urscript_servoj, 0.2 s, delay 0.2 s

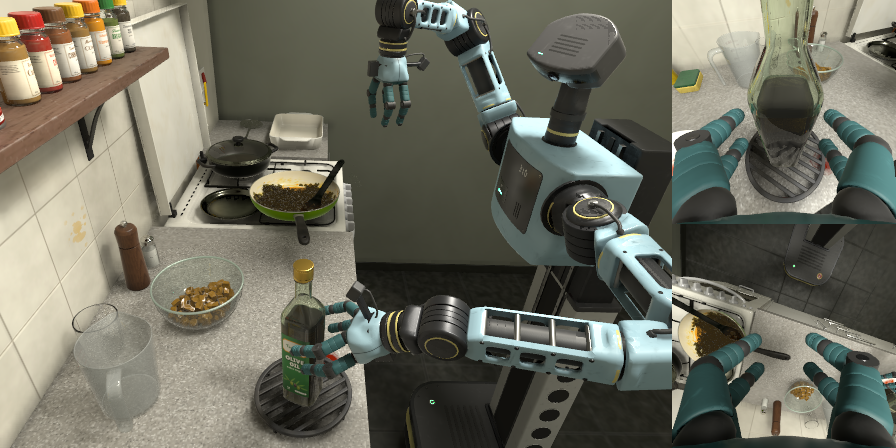R joints 156 26 -123 88 -34 98 119, 403 -124 391, -1 0 -100, -33 94 0, 45, tips 18 -31 131, 19 30 131, -19 30 131, -19 -31 131. L joints 67 95 -75 114 -81 22 -103, 546 356 168, 79 -36 -49, -42 -91 0, 82, tips 19 49 131, 19 -49 131, -19 -49 131, -19 49 131. Torso joints 709. Camera 546 878 713, -3 -85 -53, -100 1 4
servoj([2.7211, 0.4543, -2.1521, 1.5306, -0.5986, 1.7186, 2.0683]) # right
rq_move(153) # right
set_thumb([0.018, -0.031, 0.131]) # right
set_index([0.019, 0.030, 0.131]) # right
set_middle([-0.019, 0.030, 0.131]) # right
set_ring([-0.019, -0.031, 0.131]) # right
servoj([1.1678, 1.6537, -1.3106, 1.9980, -1.4127, 0.3809, -1.7894]) # left
rq_move(68) # left
set_thumb([0.019, 0.049, 0.131]) # left
set_index([0.019, -0.049, 0.131]) # left
set_middle([-0.019, -0.049, 0.131]) # left
set_ring([-0.019, 0.049, 0.131]) # left
set_torso([0.709])

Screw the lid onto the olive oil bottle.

servoj([2.7184, 0.4526, -2.1528, 1.5267, -0.5998, 1.7186, 2.0662]) # right
rq_move(152) # right
set_index([0.019, 0.031, 0.131]) # right
set_middle([-0.019, 0.031, 0.131]) # right
servoj([1.2366, 1.8890, -1.3163, 2.1193, -1.1191, 0.4481, -2.0325]) # left
set_index([0.019, -0.050, 0.131]) # left
set_middle([-0.019, -0.050, 0.131]) # left
